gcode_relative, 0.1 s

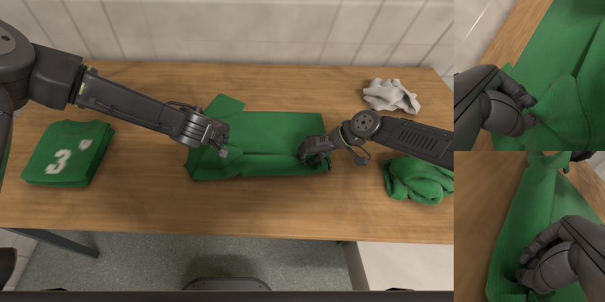R 487 -253 815, 0 0 -100, 20 98 0, 6, tips 13 30 104, 18 48 105, 3 49 105, -11 49 102, -23 51 92. L 504 17 880, 3 0 -100, -87 50 -2, 0, tips 11 -37 103, 19 -45 106, 6 -47 107, -11 -39 103, -24 -40 92. Base. Head 0 55. Camera 126 -1 1395, 57 0 -82, 0 -100 0

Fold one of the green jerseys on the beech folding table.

T1 G91 G1 X0.0 Y0.0 Z0.0 A0.0 B0.0 C0.0 S7.4
T2 G91 G1 X6.1 Y0.5 Z-5.6 A-0.1 B0.3 C-0.3 S0.0
